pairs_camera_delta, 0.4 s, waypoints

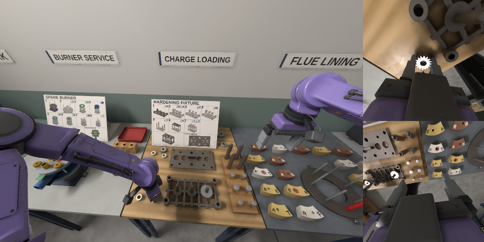R 336 87 435, 0 78 63, 100 4 -5, 94. L -126 337 553, 0 78 63, 56 52 -64, 38. Base. Camera 1485, 0 -78 -63

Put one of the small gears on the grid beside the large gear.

R: position x=+0 y=+0 z=-1 | L: position x=+87 y=-64 z=-41 rotation rx=-0.4 ry=+1.6 rz=+1.4 grip=-38 | base forward=+0 left=+0 turn_left=+0.0
